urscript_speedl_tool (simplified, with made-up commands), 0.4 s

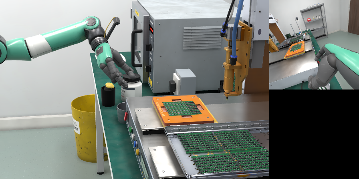R -21 534 1499, 69 69 -21, -30 0 -95, 43, tips 21 15 148, 21 103 153, 9 54 92. Camera 702, 0 36 93, 100 0 0

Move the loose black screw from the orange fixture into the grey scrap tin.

speedl(in_tool([0.072, 0.035, -0.056, 0.00, 0.00, 0.00]), a=5)
rq_move(149)
set_thumb([0.003, -0.003, 0.003])
set_index([-0.002, 0.011, 0.002])
set_middle([0.000, 0.000, 0.000])
